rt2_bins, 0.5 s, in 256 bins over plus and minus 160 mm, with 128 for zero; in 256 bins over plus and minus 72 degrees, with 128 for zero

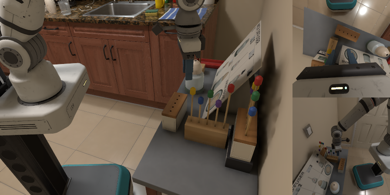R 570 -17 1012, 0 0 -100, -6 100 0, 36. Base. Camera 494 -582 1342, -9 80 -59, 99 4 -9

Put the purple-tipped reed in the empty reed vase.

0 181 79 149 128 128 90 172 128 128 128
